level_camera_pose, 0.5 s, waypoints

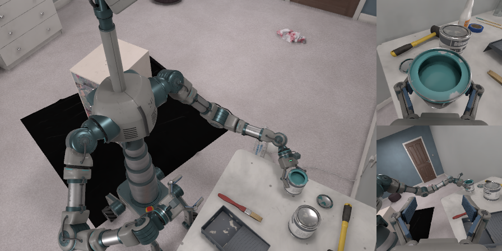R 2 996 532, 67 7 74, 69 30 -66, 96. L 491 1300 708, 30 43 -85, -94 0 -33, 86. Base. Camera 1399, -1 77 63, 100 1 0
R501749383567507574569530434096 L623825427530543415406500467086 B500500500

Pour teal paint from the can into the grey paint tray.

R500749383 L601816418522546414403500475070
